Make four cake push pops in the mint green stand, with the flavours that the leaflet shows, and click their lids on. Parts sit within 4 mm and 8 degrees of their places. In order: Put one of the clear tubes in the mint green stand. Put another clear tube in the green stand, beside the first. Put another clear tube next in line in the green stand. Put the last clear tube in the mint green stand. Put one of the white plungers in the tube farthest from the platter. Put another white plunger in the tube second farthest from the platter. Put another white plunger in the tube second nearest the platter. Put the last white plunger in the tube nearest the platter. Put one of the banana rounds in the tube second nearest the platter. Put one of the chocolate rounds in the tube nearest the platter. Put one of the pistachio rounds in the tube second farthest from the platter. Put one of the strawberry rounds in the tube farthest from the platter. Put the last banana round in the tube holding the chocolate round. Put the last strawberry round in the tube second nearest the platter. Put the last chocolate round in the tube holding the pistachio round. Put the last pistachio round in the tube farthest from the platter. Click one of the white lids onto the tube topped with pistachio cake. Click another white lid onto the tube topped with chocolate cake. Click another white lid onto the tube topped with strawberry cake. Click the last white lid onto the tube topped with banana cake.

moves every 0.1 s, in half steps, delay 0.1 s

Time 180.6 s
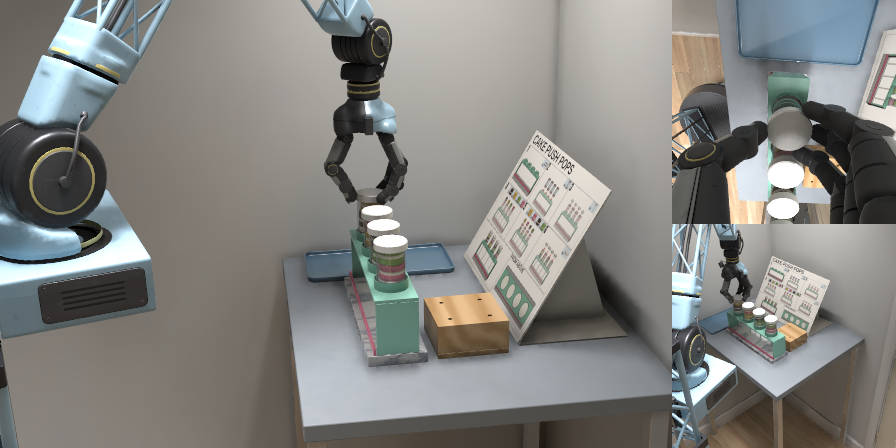C519 R511637693500600500599500511049t500470675i530530678m500542679r470523676e456489627

R500506500
R500512500t500516495i500492498m500483497
R499514498t500505499i500497500m500494500r500499500
R500510500t500499500i500501500m500501500r500501500
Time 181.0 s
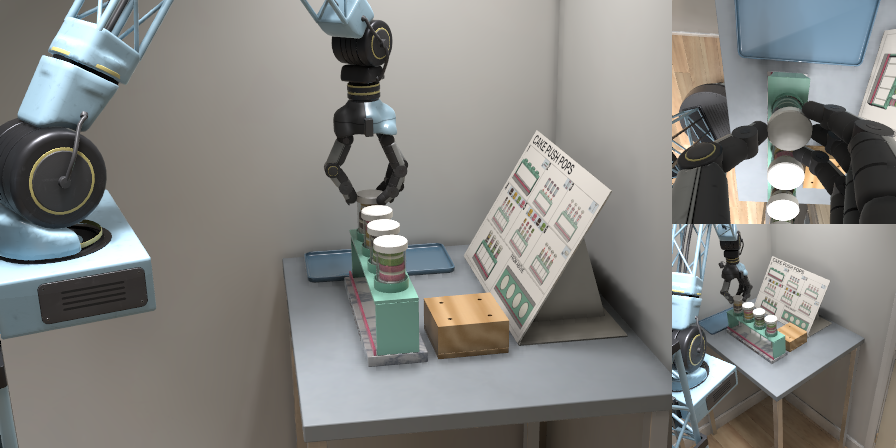C519 R511638693500600500599500511050t500469675i530530678m500542679r470523676e457490628

hold
Ri500501500m500501500r500501500
R503502501t500500499i500501500m500501500r500502500
Rt500498500i500503500m500503500r500504500
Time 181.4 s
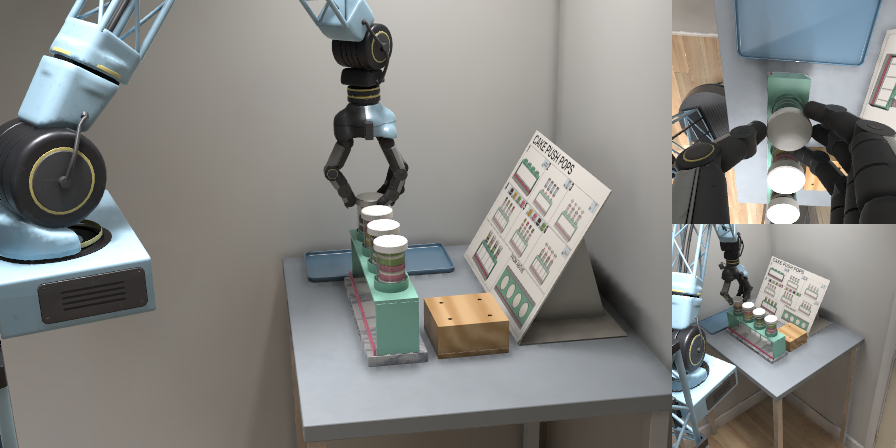C519 R511639693500600500599500511053t500467675i530531678m500544679r470524676e457490628

R504502500t500491500i500509500m500506500r500512501
Rt500488501i500511500r500515502
Ri500507500m500502499
Rt500496500i500502500m500499499r500506501
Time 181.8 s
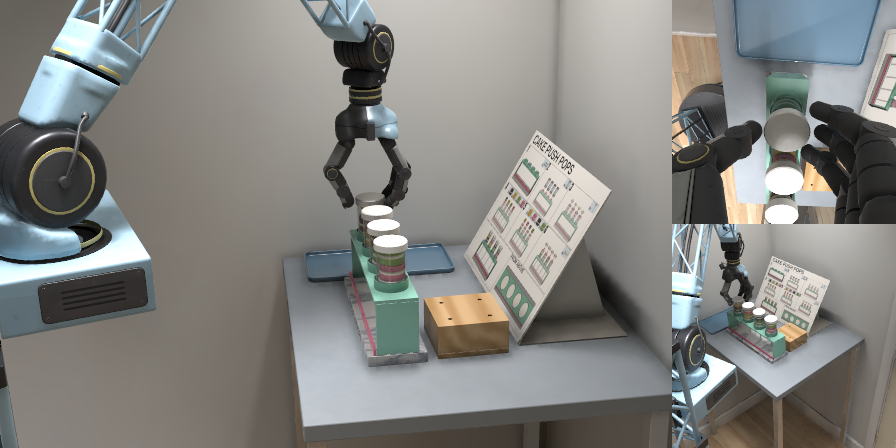C519 R512639693500600500599500511068t500458676i530541678m500549679r470538677e458490628

Rm500498499
Rt500501500m500497500
Rm500497500
R499492498t500495500i500505500m500503500r500506500
R500478500t500492500i500509500m500507500r500510500
R500454500t500489500i500511500m500511500r500512500
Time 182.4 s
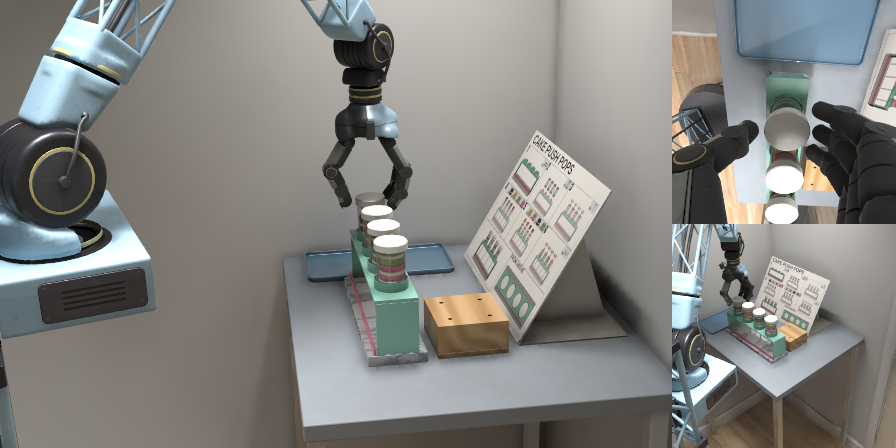C519 R512637693500600500599500511071t500454676i530544678m500549678r470544678e457490627

R500430500t500491500i500509500m500508500
R492420491i500505500m500503500
R476422475
R459432459m500498500
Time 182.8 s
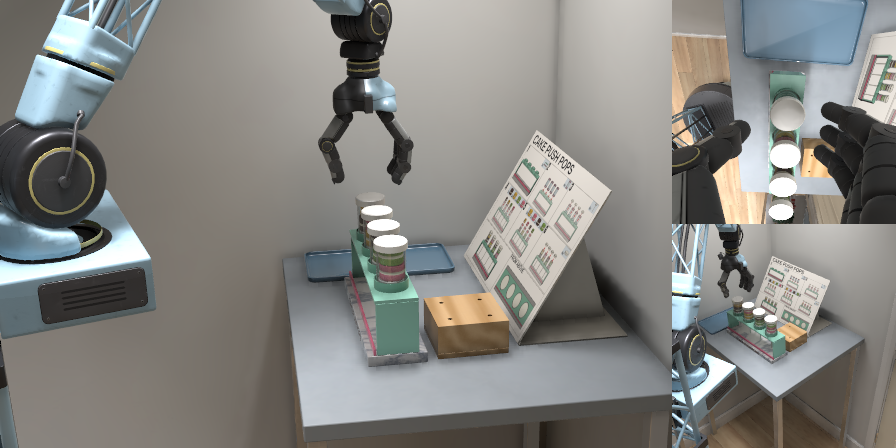C519 R509621690500600500599500511086t500446676i530553678m500555678r470552678e450483621

R449438448
R450450449m500498500
R461464460
R477480477
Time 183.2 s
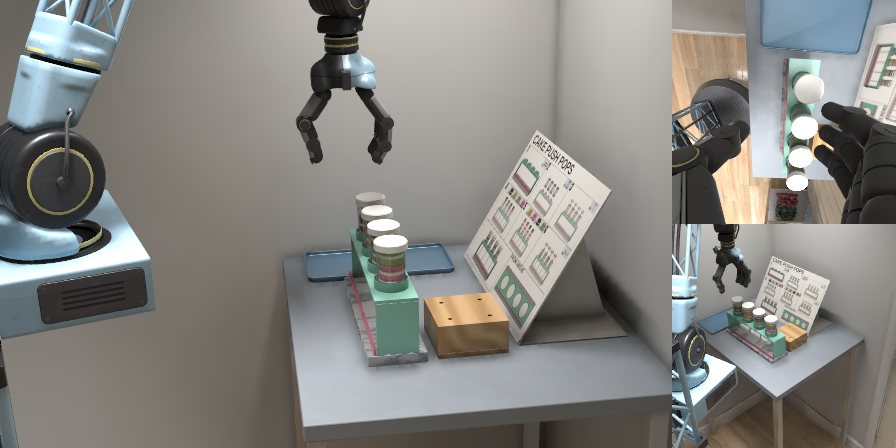C519 R500612681501600501599499511085t500445676i530553678m500554678r470552678e438475611

R492492491
hold
R500500500
hold
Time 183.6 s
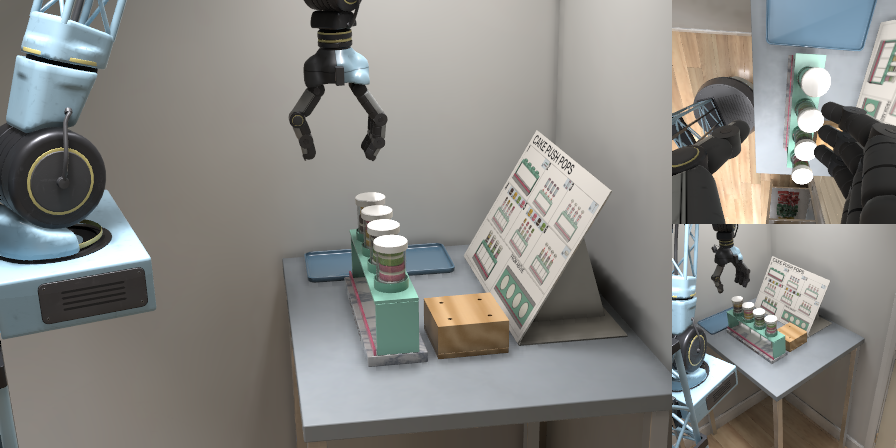C519 R500611680500600500599500511085t500445676i530553678m500554678r470552678e437474610

hold
hold
hold
hold
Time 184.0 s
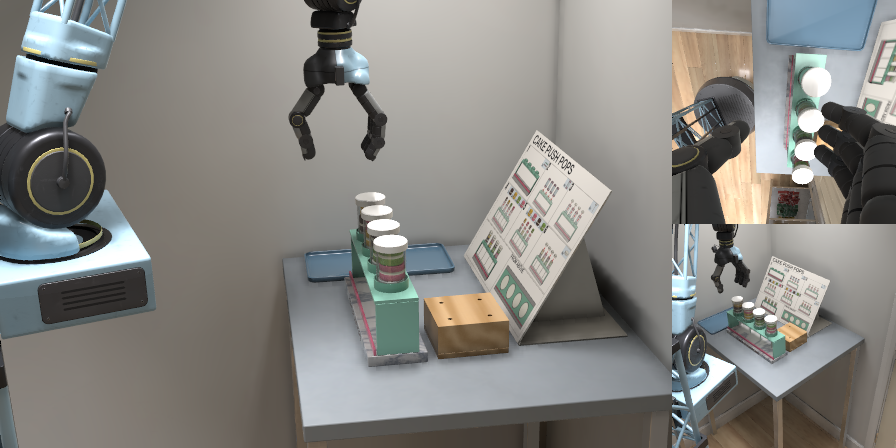C519 R500611680500600500599500511085t500445676i530553678m500554678r470552678e437474610

hold
hold
hold
hold
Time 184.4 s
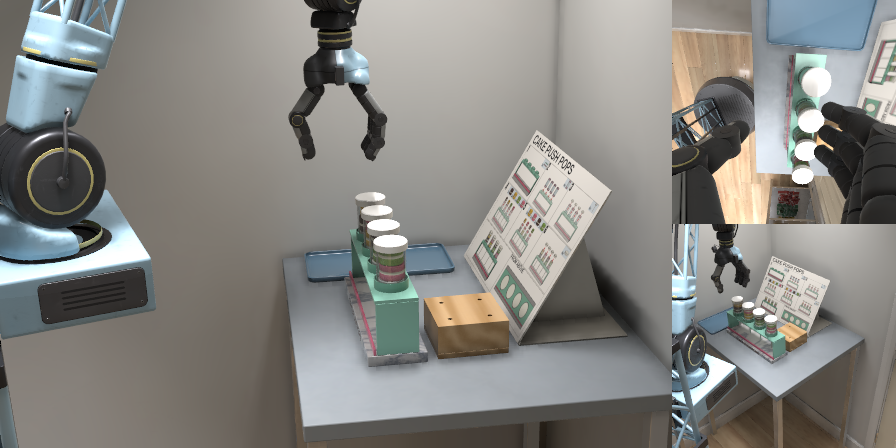C519 R500611680500600500599500511085t500445676i530553678m500554678r470552678e437474610

done
